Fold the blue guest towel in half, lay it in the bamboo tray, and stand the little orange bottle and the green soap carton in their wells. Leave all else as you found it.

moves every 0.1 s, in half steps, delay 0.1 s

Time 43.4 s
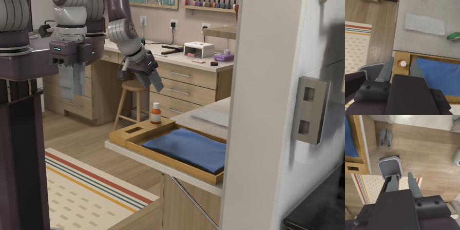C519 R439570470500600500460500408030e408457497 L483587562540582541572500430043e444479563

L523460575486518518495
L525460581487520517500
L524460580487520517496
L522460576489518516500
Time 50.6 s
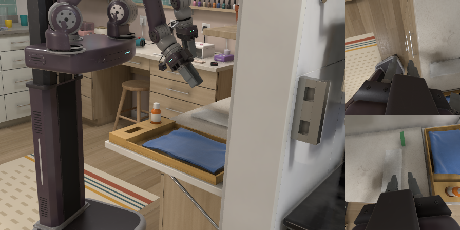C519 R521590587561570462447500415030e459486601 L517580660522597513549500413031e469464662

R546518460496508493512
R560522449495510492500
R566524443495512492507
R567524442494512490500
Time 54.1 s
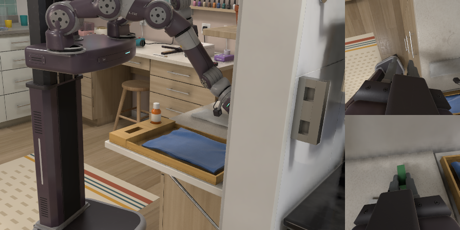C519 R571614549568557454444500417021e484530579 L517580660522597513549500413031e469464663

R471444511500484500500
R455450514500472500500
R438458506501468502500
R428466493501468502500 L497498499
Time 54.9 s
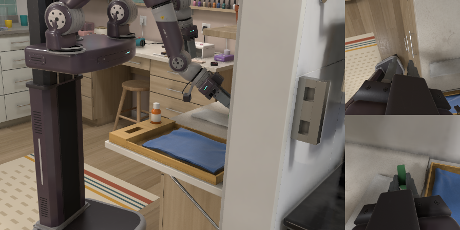C519 R548597548581557484481499402021e470505568 L517580660522597513549500413031e469464663

R409484472503464501500
R408484473502464499500
R410486473502464499500
R410488473503464501500
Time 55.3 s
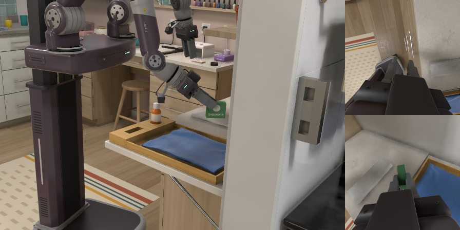C519 R529594542582557506507500400021e460498554 L517580660522597513549500413031e469464663

R408492473501464502500
R406496474500464500500
R404500475502464499500
R404504475502464499500
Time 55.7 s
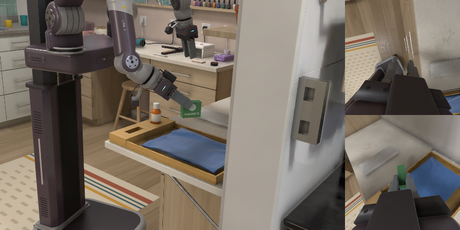C519 R509593536577557527533500406021e448495540 L517580660522597513549500413031e469464663

R404506475500464500500
R407506476500464500500
R415506480501464502500
R421506483501464502500
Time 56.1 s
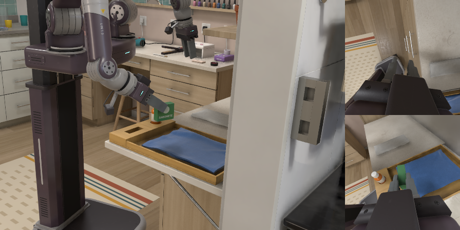C519 R488594530568557547557500418021e437498528 L517580660522597513549500413031e469464663

R428508483500470500500
R431510484500478500500
R437514485500484500500
R444516490500488500500
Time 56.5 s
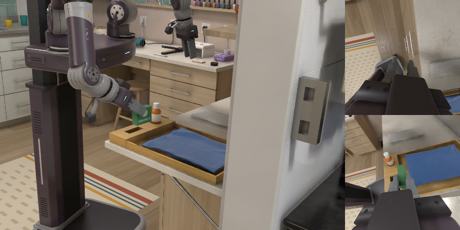C519 R473597526557557559572500431021e430501521 L517580659522597513549500413031e469465662

R462512496501492502500
R481506500501494502500
R493502500
hold
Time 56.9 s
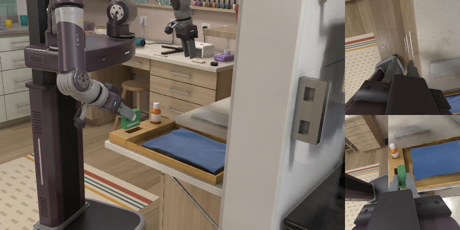C519 R466599525553557563576500435021e426505518 L517580659522597513549500413031e469465662

R498498504
R498498504
hold
hold
hold
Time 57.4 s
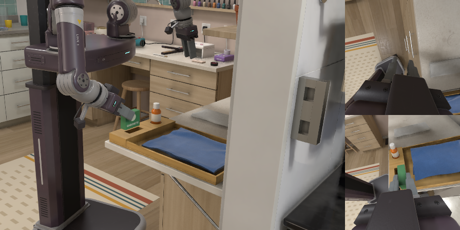C519 R466599525553557563576500435021e426505517 L517580659522597513549500413031e469465662

hold
R500498504
hold
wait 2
R503502524514500503500
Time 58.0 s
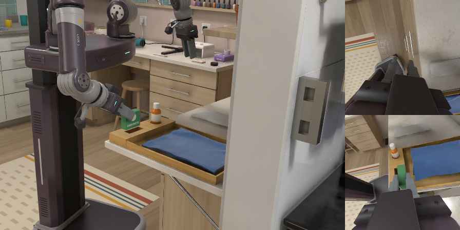C519 R466599525553557563576500435021e426505517 L517580659522597513549500413031e469465662

R506506543526498507500
R505508546530498507500
R505510539530498507500
R504516528519500504500
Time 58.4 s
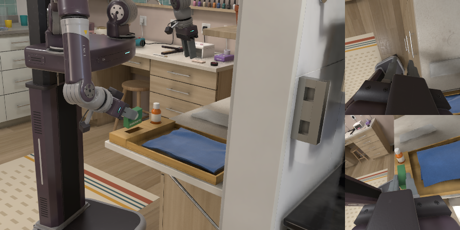C519 R468601533550547573576516438021e429510516 L517580660522597513549500413031e469465662

R502520518
R501512509
R499504506500500500500
R499498503
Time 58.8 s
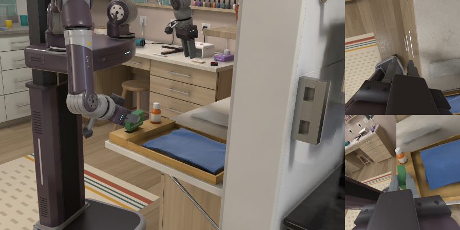C519 R468605536549543576576521439021e431516515 L517580659523597513549500413031e469464662

hold
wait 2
R499500503
R499506503
R497508502
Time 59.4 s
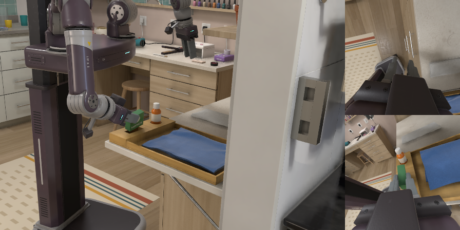C519 R468605536549543576576521439021e431516515 L517580659522597513549500413031e469465662

R497506499499500498500
R501504494498500497500
R500502496494502494500
R496500500491502489500
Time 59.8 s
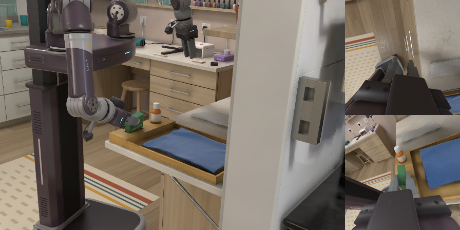C519 R469607535549543576577520439021e431518514 L517580659522597513549500413031e469465662

R493500504489502486500
R492502505487502487500
R493502507486502490500
R494504506486502492500
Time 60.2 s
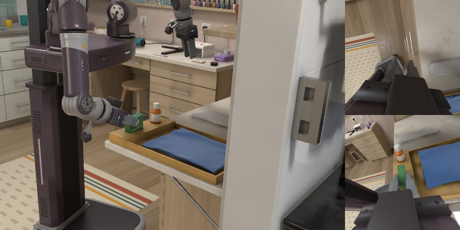C519 R467608536555544571577508436021e428517514 L517580660522597513549500413031e469465662

R497504507486502500500
R500504507485500507500
R503504508487500510500
R503504508490500511500
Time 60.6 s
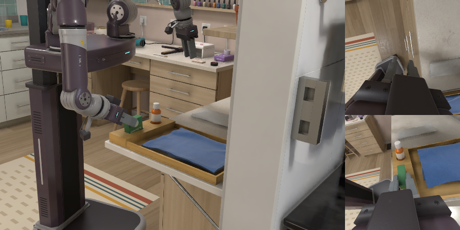C519 R467609537556551565576500435021e428513516 L517580660522597513549500413031e469465662

R501506506493500507500
R500508504
R499508503
R498508501
